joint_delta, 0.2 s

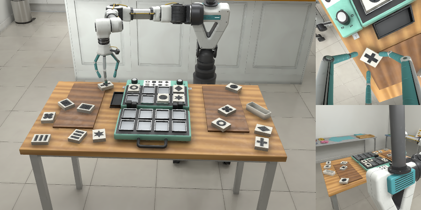R joints 123 83 -103 98 93 -98 71, 525 -587 65, 1 0 -100, 57 -82 0, 77, tips 0 -45 200, 39 22 200, -39 23 200. Torso joints 200. Base. Camera 2240 -231 976, -85 -4 -53, -5 100 0

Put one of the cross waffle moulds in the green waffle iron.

R485501494501495520500501t500501500i500499500m500499500 B500500500
